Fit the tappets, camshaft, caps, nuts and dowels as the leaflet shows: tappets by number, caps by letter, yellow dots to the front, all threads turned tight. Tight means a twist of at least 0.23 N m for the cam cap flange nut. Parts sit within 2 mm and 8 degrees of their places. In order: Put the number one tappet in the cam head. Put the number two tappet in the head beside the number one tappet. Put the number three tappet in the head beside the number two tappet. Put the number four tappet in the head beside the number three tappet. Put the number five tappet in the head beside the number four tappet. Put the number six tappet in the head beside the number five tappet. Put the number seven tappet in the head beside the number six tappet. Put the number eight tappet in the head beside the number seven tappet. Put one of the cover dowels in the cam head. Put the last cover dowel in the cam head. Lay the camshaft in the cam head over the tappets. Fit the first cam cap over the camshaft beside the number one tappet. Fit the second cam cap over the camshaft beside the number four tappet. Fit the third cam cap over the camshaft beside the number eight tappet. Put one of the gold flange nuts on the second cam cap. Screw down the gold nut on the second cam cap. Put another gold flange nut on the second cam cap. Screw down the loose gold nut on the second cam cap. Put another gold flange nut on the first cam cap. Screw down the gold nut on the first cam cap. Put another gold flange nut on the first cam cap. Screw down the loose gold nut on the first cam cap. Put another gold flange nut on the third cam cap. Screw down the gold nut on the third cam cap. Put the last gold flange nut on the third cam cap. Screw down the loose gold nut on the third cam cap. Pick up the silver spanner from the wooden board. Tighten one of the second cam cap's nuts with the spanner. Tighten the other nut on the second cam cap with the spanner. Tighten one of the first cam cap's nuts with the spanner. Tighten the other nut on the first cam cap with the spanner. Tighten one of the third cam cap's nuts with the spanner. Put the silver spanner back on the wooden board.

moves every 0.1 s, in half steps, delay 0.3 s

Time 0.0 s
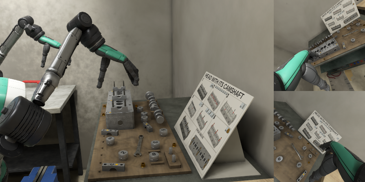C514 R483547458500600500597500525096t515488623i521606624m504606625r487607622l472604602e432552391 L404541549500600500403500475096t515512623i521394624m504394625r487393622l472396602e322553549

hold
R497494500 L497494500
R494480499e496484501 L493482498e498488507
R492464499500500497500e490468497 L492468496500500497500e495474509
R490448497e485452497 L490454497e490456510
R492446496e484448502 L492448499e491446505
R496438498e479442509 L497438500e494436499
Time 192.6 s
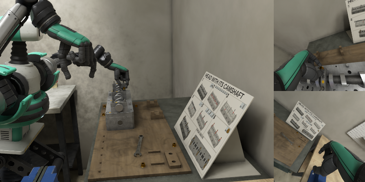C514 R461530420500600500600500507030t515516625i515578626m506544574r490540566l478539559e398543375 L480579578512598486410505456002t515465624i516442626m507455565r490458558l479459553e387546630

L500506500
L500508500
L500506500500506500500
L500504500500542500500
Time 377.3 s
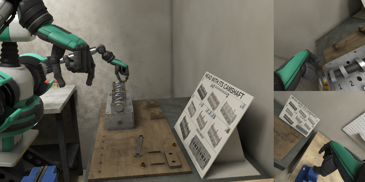C514 R463530397500600500600500507030t515516625i515578626m506544574r490540566l478539559e400543352 L476581626505600502408505462006t516468624i516439624m507455562r490458556l478458551e369551607

L503500500501380502500
L500500500501380502500m500501503r500500502l501500501
L500500500501408504500m500502504r500501503l501502503
L499500498501452504500i499500500m500500503r500502503l500501503
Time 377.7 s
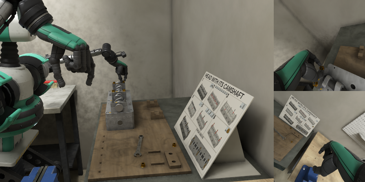C514 R463530397500600500600500507030t515516625i515578626m506544574r490540566l478539559e400543352 L476581626503600504464505407007t515469624i516438625m507455564r490459558l478459553e381549608

Li499499500m500502504r500502503l500500503
Lm500502504r500500502l500500503
Lm500501504r500500502
Lr500500502
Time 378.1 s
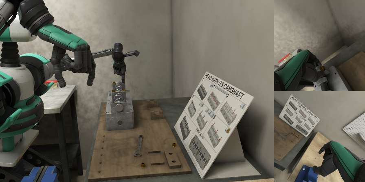C514 R464530397500600500600500507030t515516625i515578626m506544574r490540566l478539559e401543352 L476581626500600506505506400006t515469624i515438625m507457568r490461562l478460556e393548607

Lr500500502l501500501
L500502500m500499501
Lm499499501r500499501
Lm499499501r500499501l500501501
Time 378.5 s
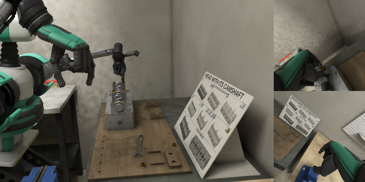C514 R463530397500600500600500507030t515516625i515578626m506544574r490540566l478539559e400543352 L476581626500600506505506400006t515469624i515437626m507458572r490461564l478460558e393548607

Lm500499502r500499501
hold
Lt500498500i501504500
L500500500t500496500i501505500
L500502500i501506500
Lt499497500i500506500
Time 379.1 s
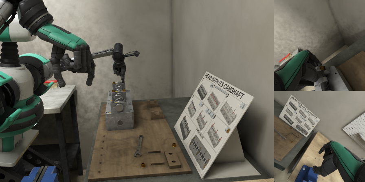C514 R463530397500600500600500507030t515516625i515578626m506544574r490540566l478539559e400543352 L476581626500600506505506400007t515469624i515437626m507457574r490460566l478461560e393548607

L499502498500510500500t500498499i500504498m500500499
L500502500499550498500t501493498i501508497m500500497r500500498l501499498
L500502500499592498500t501488496i502513495r500500497
L497500500500616500500m500500497r500500497l501499497
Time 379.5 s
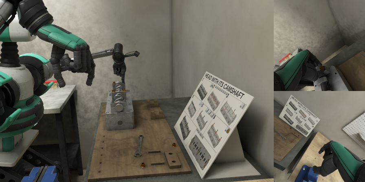C514 R463530397500600500600500507030t515516625i515578626m506544574r490540566l478539559e400543352 L476581626500600506504506400003t515466624i516441627m507456575r490460566l478461560e393548607

Re500498500 L499500498500620500500t501488496m500500497r500500497e405512495
L499500498499618498500m500500497r500500497l500500498
L500500497499616498500t500490497i502514495m500500497r500500497l500500498
L500500500499614498500
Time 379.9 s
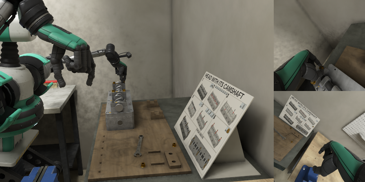C514 R463530397500600500600500507030t515516625i515578626m506544574r490540566l478539559e400543352 L476582626502600505445505417001t516464624i516441626m507456571r490460563l479460557e375549607

L500498500499612498500m500500497r500499497l500499498
L500498500498612497500
L500500500498614497500m500500497r500499497l500499498
L500500500499616498500
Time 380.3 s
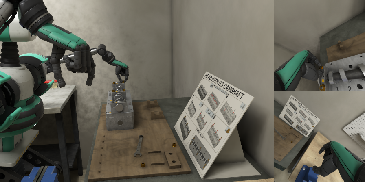C514 R463530397500600500600500507030t515516625i515578626m506544574r490540566l478539559e400543352 L476582626504600501402504481001t515464624i516442626m507456568r490460560l479460554e370550607

L502498499499616498500m500499497r500499498l500499498
L500498497499586498500
L500498497499542498500
hold
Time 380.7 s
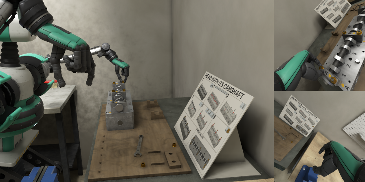C514 R463530397500600500600500507030t515516625i515578626m506544574r490540566l478539559e400543352 L476582626504600498418505557001t515465624i516442625m507456564r490459557l478459552e386548607

L499498498
Lt502489497i502510497r499499500
L500498500501466502500t501495499i501505499
L500496500501420502500t500501500i500500499r500501500
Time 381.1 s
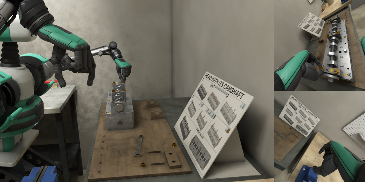C514 R464530397500600500600500507030t515516625i515578626m506544574r490540566l478539559e400543352 L476582626504600495437506577002t515466624i516443625m507455563r490458556l478458551e393547607

L497496500503390500500i500499500r501501500
Re500498500 L496498498502384499500t500501500i499498500e401520496
L497498500500386497500t501502500i500498500
L500498500500388497500i500499499
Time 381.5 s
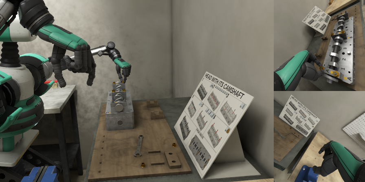C514 R464530397500600500600500507030t515516625i515578626m506544574r490540566l478539559e400543352 L476582626503600497415504552004t514468624i516442625m507455563r490458556l478458551e379549608

L500498500502390499500t501501500i500500499
L502498499502388499500
L502498499502386499500t500499500
L502498499503382500500
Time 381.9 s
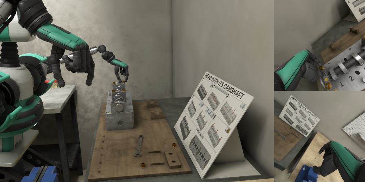C514 R463530397500600500600500507030t515516625i515578626m506544574r490540566l478539559e400543352 L476582626504600501403504476007t515469624i516439625m507455563r491458556l478458551e369551607

L502498499501380502500
L502498499501380502500
L502500499501398502500
L502500499502440503500i500499500m500501503r500501502l500501502e565492495
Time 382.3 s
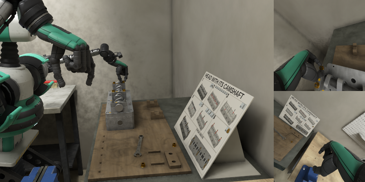C514 R463530397500600500600500507030t515516625i515578626m506544574r490540566l478539559e400543352 L476581626503600504450505414007t515469624i516438625m507455563r491458556l478458551e380549608

L500500500502478503500t500501500m500501505l500502504
hold
L497500500m500500505r499499504l501501504
Lm499500505r499500504l501501504
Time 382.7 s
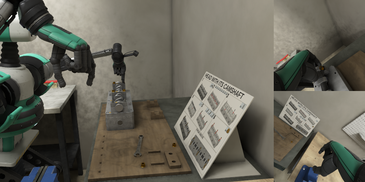C514 R464530397500600500600500507030t515516625i515578626m506544574r490540566l478539559e400543352 L476581626500600505505505400007t515468624i516438625m507456564r491459557l478459552e393547607

Lt500498500m499500506r500501507l501501504
Lt500495500i500503500r500501505
L500502500
Lt500495500i500503500m500500501l500500501
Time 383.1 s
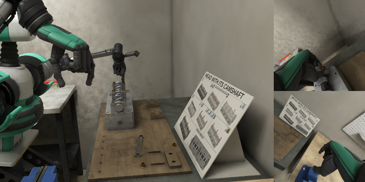C514 R463530397500600500600500507030t515516625i515578626m506544574r490540566l478539559e400543352 L476581626500600506505506400007t515469624i516437625m506456572r490460563l479461558e393547607

L498502501498502501500t500498500i500501500
L498502501498538501500t501494498i501505498m500500499r500500499l500500499
L498502501499582498500t501489496i501510496m500500497r500500497l501500497
L498500501499612498500t502488495i502511496
